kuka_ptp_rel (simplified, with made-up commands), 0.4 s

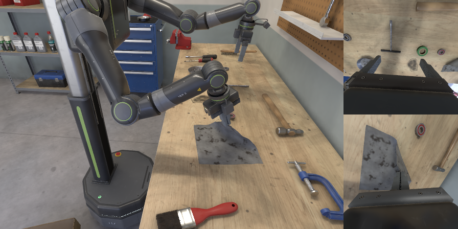R joints 26 26 93 35 -97 -109, 592 -311 94, 32 18 -93, 81 46 37, 2. L joints 69 1 43 11 -114 17, 680 102 202, -9 0 -100, 0 -100 0, 110. Torso joints 842. Camera 461 -931 543, -9 82 -57, 99 10 0

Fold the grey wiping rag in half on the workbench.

R: PTP_REL {A1 -11.20, A2 1.52, A3 12.44, A4 -4.28, A5 4.39, A6 16.74}
R: GRIP(0.0)
L: PTP_REL {A1 0.10, A2 0.08, A3 -0.35, A4 0.07, A5 0.21, A6 -0.08}
